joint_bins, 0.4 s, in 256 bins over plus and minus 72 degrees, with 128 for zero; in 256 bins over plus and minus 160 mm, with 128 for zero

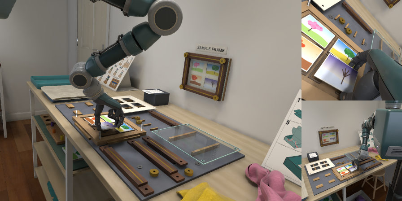R joints 19 77 -96 130 -5 -85 143, 195 -338 853, -6 -4 -100, 57 -82 0, 58, tips 15 10 124, 24 84 126, 7 83 125, -10 43 56, -22 42 51. Torso joints 847. Base. Camera -589 -443 1188, 96 -5 -27, -3 -99 10

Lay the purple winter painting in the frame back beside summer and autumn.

127 126 128 125 126 129 130 115 128 128 128 128 128 128 128 128 128 128 128 128 128 128 128 128 128 128 128
